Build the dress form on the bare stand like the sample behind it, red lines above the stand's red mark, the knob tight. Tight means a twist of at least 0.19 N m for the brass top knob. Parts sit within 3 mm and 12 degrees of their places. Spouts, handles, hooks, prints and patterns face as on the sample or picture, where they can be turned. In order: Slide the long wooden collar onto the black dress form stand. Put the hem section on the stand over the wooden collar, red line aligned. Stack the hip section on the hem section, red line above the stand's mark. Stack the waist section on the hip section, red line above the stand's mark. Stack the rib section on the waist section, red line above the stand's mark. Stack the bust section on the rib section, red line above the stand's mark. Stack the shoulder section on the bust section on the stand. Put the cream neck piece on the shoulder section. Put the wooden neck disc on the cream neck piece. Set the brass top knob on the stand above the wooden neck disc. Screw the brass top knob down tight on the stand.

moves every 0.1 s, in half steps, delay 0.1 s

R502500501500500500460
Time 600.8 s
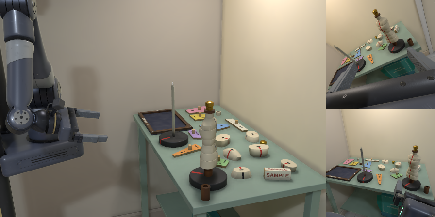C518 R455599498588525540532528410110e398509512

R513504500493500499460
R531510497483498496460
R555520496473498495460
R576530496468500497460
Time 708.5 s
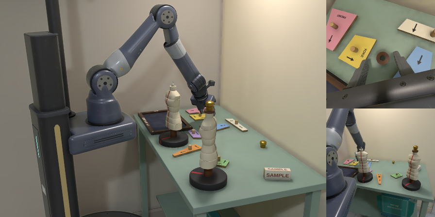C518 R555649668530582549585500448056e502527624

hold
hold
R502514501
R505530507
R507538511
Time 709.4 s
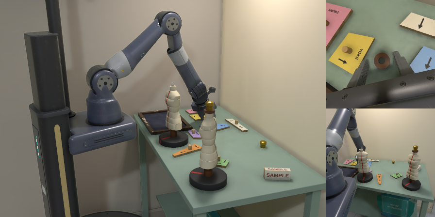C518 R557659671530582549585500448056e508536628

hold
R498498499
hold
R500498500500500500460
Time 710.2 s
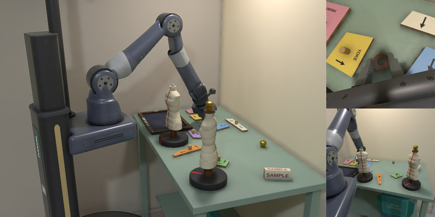C518 R557660671530582549585500448033e508536628

hold
R500494500
R500474497501502498500
R498450496503504497500
R487430484500516497500
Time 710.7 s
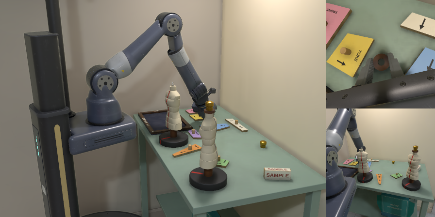C518 R557657671531582549585500447032e505532627

R477420471500530497500
R469420459501536498500
R467428455500538500500
R466430454500538500500
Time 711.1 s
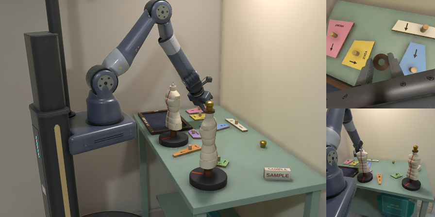C518 R552640664542581542572499430032e491517623

R463430454498538499500
R461428450498538499500
R462426448498538499500
R461424447498538499500
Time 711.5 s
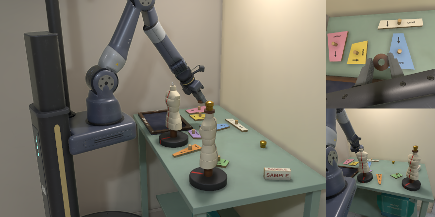C518 R545625654553580528549498413032e473504616

R461422444498538499500
R458420441500538500500
R456418437500538500500
R455422432497534500500
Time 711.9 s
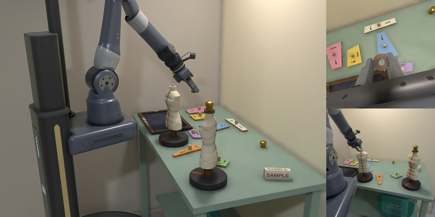C518 R536608641559580512522498402032e451497606

R455424426497532500500
R453432422500530500500
R450438419500530500500
R444454420500528500500
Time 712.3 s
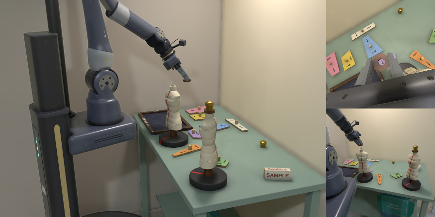C518 R525593625560580497498498400032e428497593

R442468426502526501500
R448486444502522504500
R461498465502516504500
R481502482502508504500
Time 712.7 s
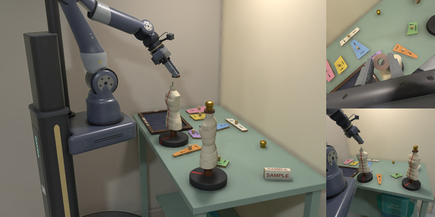C518 R513588612557581488481499402032e412500586

hold
hold
hold
hold
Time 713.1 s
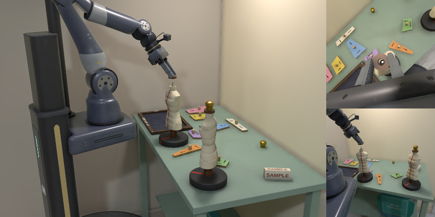C518 R512588610556582487479499402032e412501586

hold
R502502501
hold
R503500500
R503500500
hold
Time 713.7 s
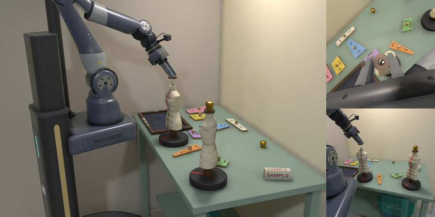C518 R512588610556582488479499402032e412500586

hold
R500510500500502500500
R500520500
R501522498
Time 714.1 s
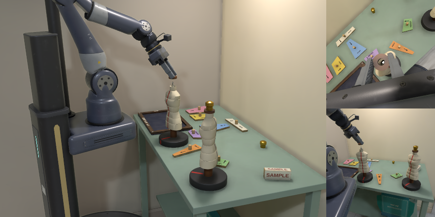C518 R512589610556582487478499402032e414500587

R501520498
R500522500
R500522500
R500518500
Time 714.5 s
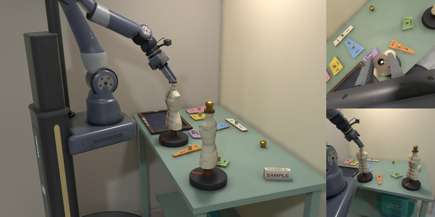C518 R512594610556582487478499402032e417499588

R501514498
R501510498
hold
hold
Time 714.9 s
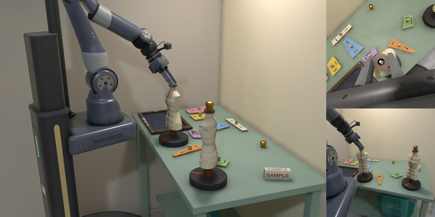C518 R512597610556582487478500402032e418498589

R500502500500500500518
hold
hold
hold
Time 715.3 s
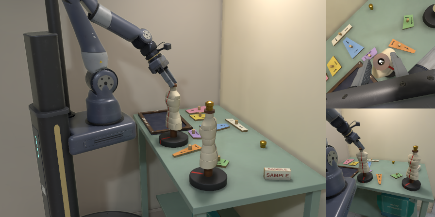C518 R512597610556582487478499402050e419498589

hold
hold
R506498499
R513498497500500497500
R538498492498498496500
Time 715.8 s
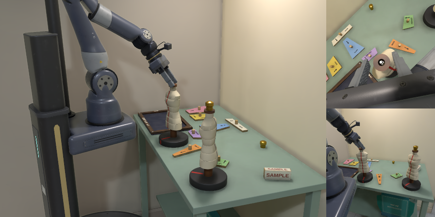C518 R513597610557581487478500402050e419498590

R574494483496498492500
R600498476496498489500
R608508476496494489500
R606522476495490491500
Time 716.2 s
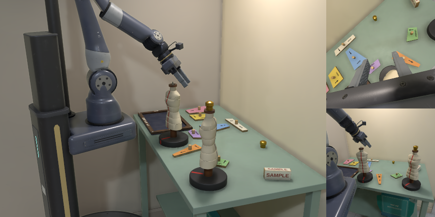C518 R532597606562577487481499402050e435496598

R603534476496486492500
R597546477498484493500
R593554478498482496500
R589560480500478497500
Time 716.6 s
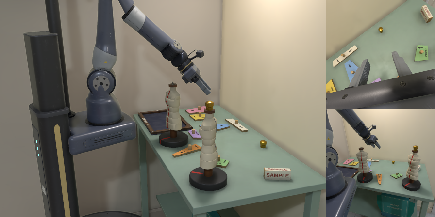C518 R553606602566574492492497400050e460499601

R586562481501474498500
R585562479502472501500
R586560478502472501500
R585560479500470503500
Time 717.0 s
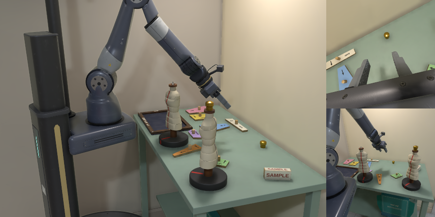C518 R572620598566575506512498401050e484508596

R585560479499470504500
R583560481499470504500
R583560481501468506500
R579562483499470507500
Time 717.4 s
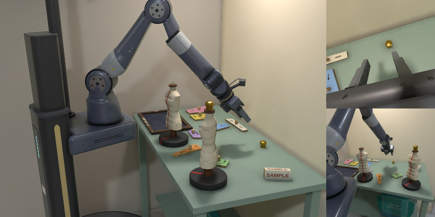C518 R590633594560577521534499406050e503523589

R574566486496472507500
R559560492496478507500
R537548497498484506500
R517530501499492504500
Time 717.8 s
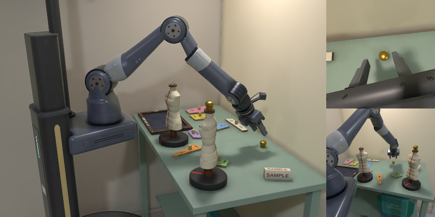C518 R603647591550582529550499413050e515539585

R504510501
hold
hold
hold
hold
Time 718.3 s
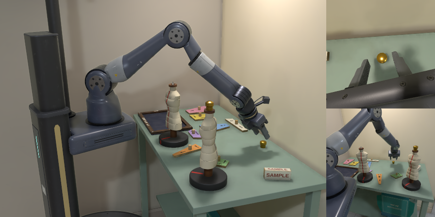C518 R604648591549582529551500414050e516541585

R497498500
R496496502
hold
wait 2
R503514503500500500497
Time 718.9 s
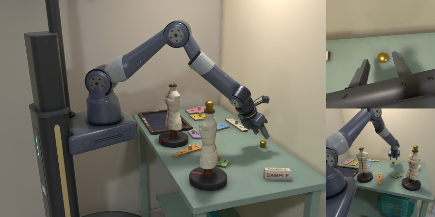C518 R603648592550582529551500414050e516540585

R509530505
R511540506
R511542506
R508534506
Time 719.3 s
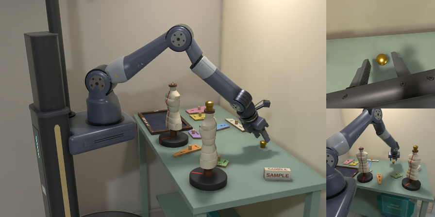C518 R605655593549582529551500414047e519547585

R506524505
R503510503
hold
hold
